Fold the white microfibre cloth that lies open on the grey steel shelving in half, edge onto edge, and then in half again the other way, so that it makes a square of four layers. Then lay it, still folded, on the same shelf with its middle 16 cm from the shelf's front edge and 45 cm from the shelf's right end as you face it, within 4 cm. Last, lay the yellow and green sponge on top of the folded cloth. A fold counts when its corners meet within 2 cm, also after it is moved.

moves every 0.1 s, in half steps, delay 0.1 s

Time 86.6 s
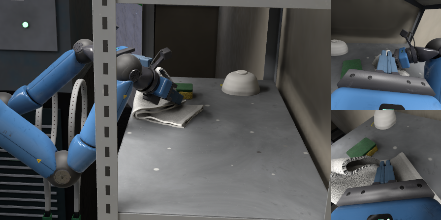C520 R510620606558554561572500431004e434656565 L489597612586501449449500414004e373642639

R510486507
R514488508
R514492508
R506496505
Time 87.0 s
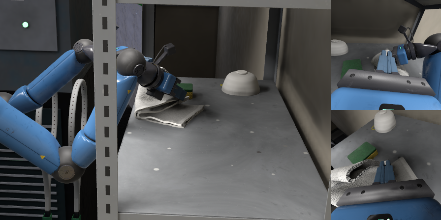C520 R512617607558554561572500431004e436654565 L489597613586501449449500414004e373642639

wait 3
R500498500
hold
R498498499
R497492490501502498500
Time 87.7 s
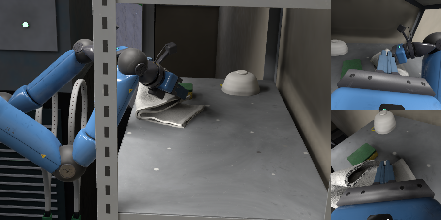C520 R513617607558554561572500431004e437653566 L489597612586501449449500414004e373642639

R494484478502504497500
R492474464505504496500
R489468454505504496500
R482464454506504495500
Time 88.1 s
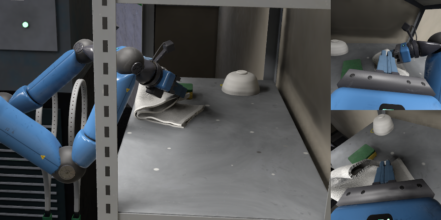C520 R512614603560552560571500429004e437653563 L489597613586501449449500414004e373642639

R474462458509504492500
R464462461510502490500
R456462465509498487500
R452462467512494484500
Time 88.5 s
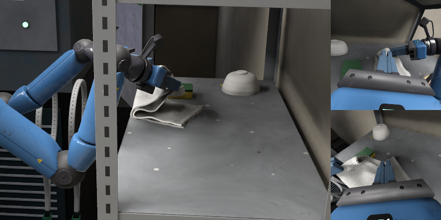C520 R506606593565544562569500427004e437653557 L489597612586501449449500414004e373642639

R452462467513492482500
R460468473511494486500
R473478483508496489500
R486488492
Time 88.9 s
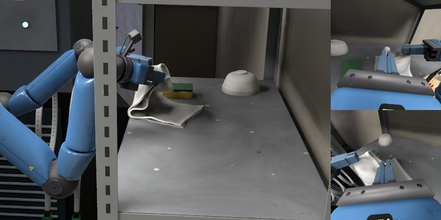C520 R495597586567530568572497430004e433657549 L489597612586501449449500414004e373642639

hold
hold
hold
hold
